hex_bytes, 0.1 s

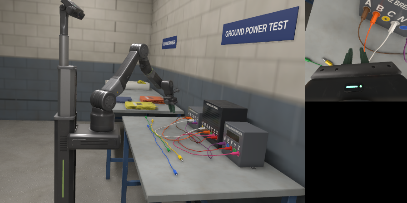R 186 414 1983, 26 94 22, 64 0 -77, 22. Base. Camera 1370, 1 17 99, 100 -7 0

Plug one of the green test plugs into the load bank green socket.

7E472E7F884380272CCDC800800800
